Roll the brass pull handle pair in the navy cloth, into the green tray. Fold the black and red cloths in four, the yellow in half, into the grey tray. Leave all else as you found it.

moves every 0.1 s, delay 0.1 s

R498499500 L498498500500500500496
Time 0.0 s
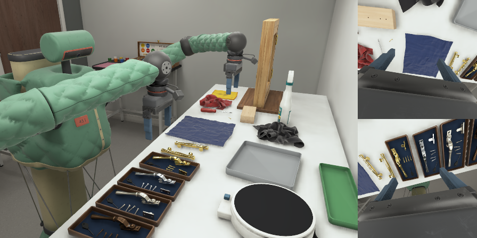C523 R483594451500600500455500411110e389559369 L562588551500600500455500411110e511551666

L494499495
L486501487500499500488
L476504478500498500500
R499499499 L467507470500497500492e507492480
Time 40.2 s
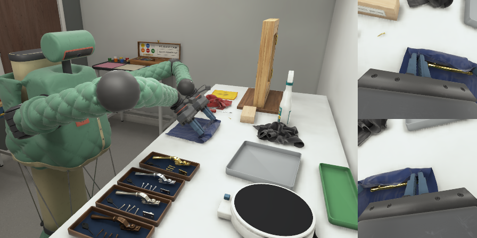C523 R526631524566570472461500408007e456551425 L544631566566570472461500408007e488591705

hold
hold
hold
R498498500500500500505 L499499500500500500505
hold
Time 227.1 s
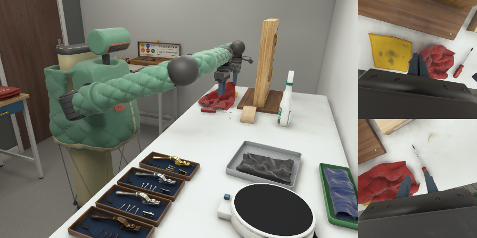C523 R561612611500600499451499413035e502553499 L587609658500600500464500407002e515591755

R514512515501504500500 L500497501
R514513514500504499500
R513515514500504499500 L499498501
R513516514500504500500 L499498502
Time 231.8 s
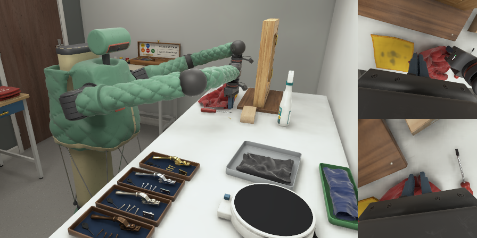C523 R577638625500600500446500416008e511568517 L587609660500600500464500407002e515591755

R501502503500500500495
R501501503
R501502503
hold
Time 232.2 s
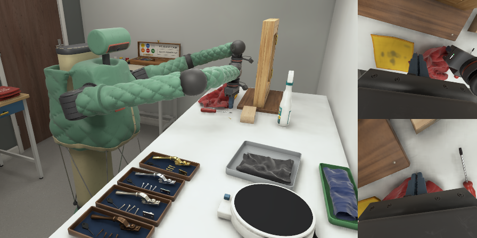C523 R578638627500600500446500416002e512569519 L587609660500600500464500407002e515591755

hold
hold
hold
R498495499
R497488499 L499497500
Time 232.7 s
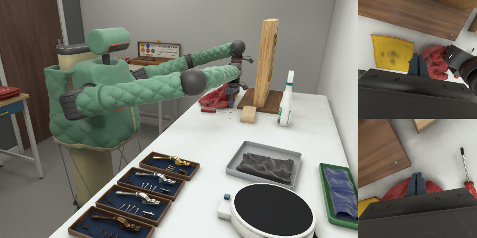C523 R578638627500600500446500416002e511569519 L587609660500600500464500407002e515591755

R496478497 L499495501
R494470495 L498493501
R492467493500499500500 L497493500500501500500
R491468493500498500500 L497492500500502500500
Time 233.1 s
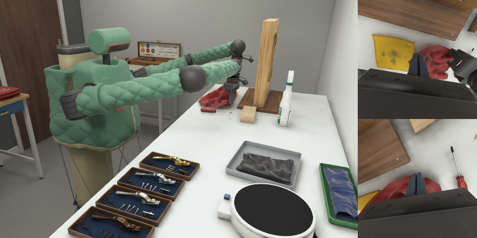C523 R576627625500600500447500415002e510563517 L587607660500600500463500407002e515591755

R490469494500498500500 L498492500500503500500
R489470494500497500500 L498491500500503500500
R489469494500497500500 L497490500500503500500
R491469495500498500500 L497489501
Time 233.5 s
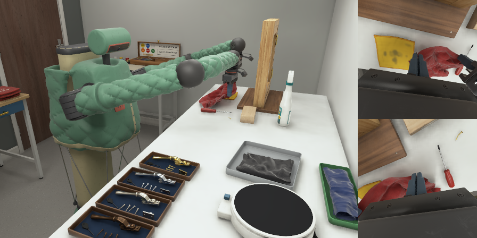C523 R572615623500600500450500413002e507557513 L587604660500600500459500409002e515590755

R491467497500498500500 L497486501500502500500e502493497
R491469499500498500500e497488506 L497483500e503493497
R492468499500498500500 L496478500500502499500
R492467500500498500500 L495476500
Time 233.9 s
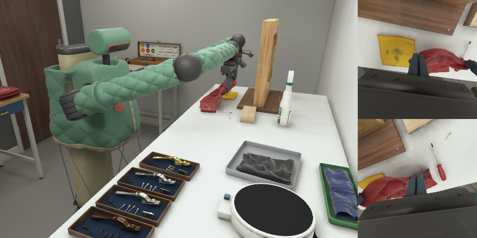C523 R569602622500600500452500412002e504550512 L586598661500600500457500410002e515588754

R492468500500498500500 L496473500501501500500
R492467500500498500500 L496471499
R493468499500498500500 L496470499500501500500
R494468500 L496470499e504488495
